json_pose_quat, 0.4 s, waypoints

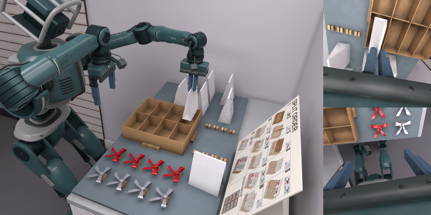R 330 -123 307, 0 0 -100, 0 -100 0, 110. L 605 145 230, 0 0 -100, -99 13 0, 7. Base. Camera 731 -839 778, -22 80 -55, 96 27 1
{"right": {"position": [0.330, -0.123, 0.307], "rotation": [0.000, -1.000, 0.000, 0.000], "gripper": 0.110}, "left": {"position": [0.605, 0.145, 0.230], "rotation": [0.000, -0.661, 0.751, -0.001], "gripper": 0.007}, "base": [0.000, 0.000, 0.000]}

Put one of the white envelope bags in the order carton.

{"left": {"position": [0.604, 0.146, 0.209], "rotation": [0.000, -0.657, 0.754, -0.001], "gripper": 0.006}}
